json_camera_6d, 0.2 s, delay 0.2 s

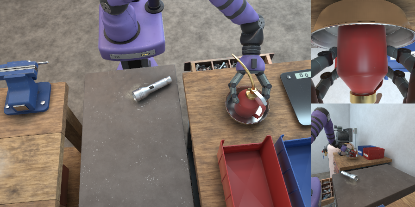R 316 -13 968, -2 100 7, 100 3 -9, 68, tips 19 -43 147, 18 41 146, -18 40 146, -18 -43 146. Camera 975, -7 -47 -88
{"arm": {"position": [0.316, -0.013, 0.968], "rotation": [0.092, -0.068, 0.993, 0.996, 0.029, -0.090], "gripper": 0.068, "thumb": [0.019, -0.043, 0.147], "index": [0.018, 0.041, 0.146], "middle": [-0.018, 0.040, 0.146], "ring": [-0.018, -0.043, 0.146]}}

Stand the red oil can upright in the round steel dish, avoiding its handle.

{"arm": {"position": [0.316, -0.013, 0.969], "rotation": [0.090, -0.069, 0.994, 0.996, 0.029, -0.088], "gripper": 0.078, "thumb": [0.019, -0.049, 0.146], "index": [0.018, 0.047, 0.146], "middle": [-0.018, 0.047, 0.146], "ring": [-0.018, -0.048, 0.146]}}
